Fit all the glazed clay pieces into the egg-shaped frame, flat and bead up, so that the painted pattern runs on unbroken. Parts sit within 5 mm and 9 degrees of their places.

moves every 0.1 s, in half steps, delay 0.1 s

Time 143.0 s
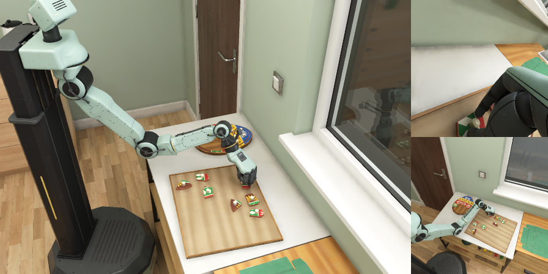C537 R541811575500600500570500428010t519536648i521576650m508553589r487549579e433776597

Ri501494500
Rt500504500i501494500
Rt500499500i500498499
Rt501503499i501496498m500500499
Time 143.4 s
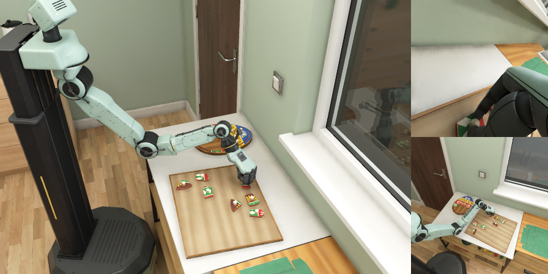C537 R541811575500600500570500428004t519539649i521570651m508553589r487549579e433776597

Rt501508498i501492497m500500496r500500497
Rt501511497i501491497
R500482500m500500496r500500496
R500460500m500500496r500500497
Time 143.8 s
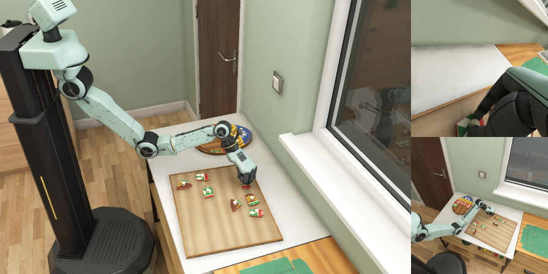C537 R540811575500600500570500428002t519540648i522569650m508553586r487549577e433776597

R497452508500496500500i501491497m500500496r500500497
R492456520500490500500m500500496r500500497
R484466539501478502500m500500496r500501497
R477476561501466502500
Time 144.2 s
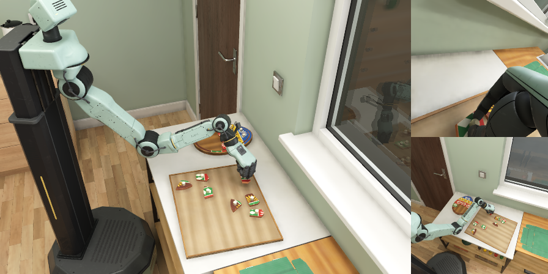C537 R539801578501600500574499433002t519540648i522569650m508553581r487549573e433776598

R470484582500454500500m500500497r500501497
R465488600500444500500
R460492607501440502500m500501497r500501497
R459492610501440502500
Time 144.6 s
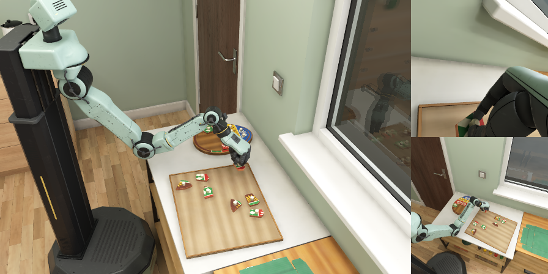C537 R532798597500600500593499464002t519540648i522569650m509553577r487550569e426782602

R459494610500440500500
R459496610503438501500
R459500610503438501500
R461502609501438502500
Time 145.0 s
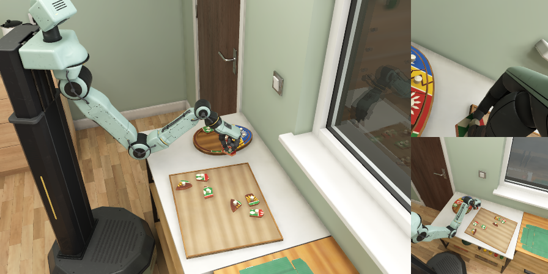C537 R523796621501600499600499510003t519540648i522569650m509554576r487551568e420785607

R459504610501438502500
R459506610503438501500
R459510610503440501500
R459512610501440502500
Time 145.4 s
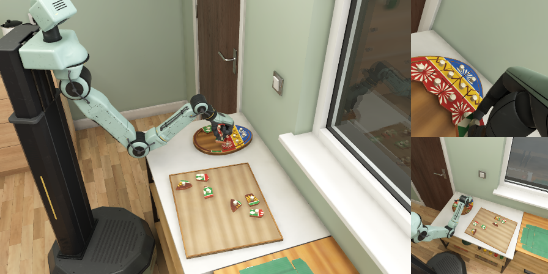C537 R514797645501600499584500554003t519540648i522569650m509554576r487551568e419785611

R464510601502444504500
R471510584504454503500
R480512562503466501500
R486516538503478501500
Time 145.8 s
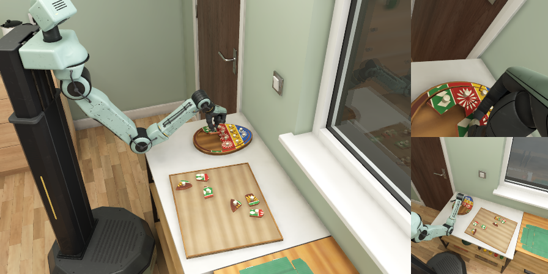C537 R507800665500600499558500581003t519540648i522569650m509554576r487551568e421783617

R492526520503488501500
R498540505
R500534500
R500514500
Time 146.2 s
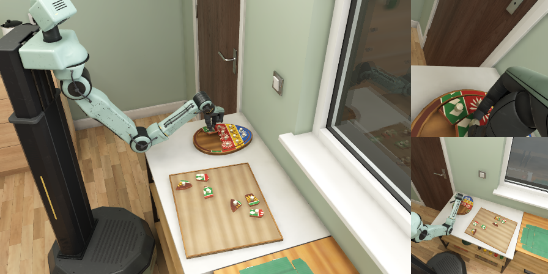C537 R505807669500600500551500586003t519540648i522569650m509554576r487551568e419784617

hold
hold
hold
R502500499500506500500
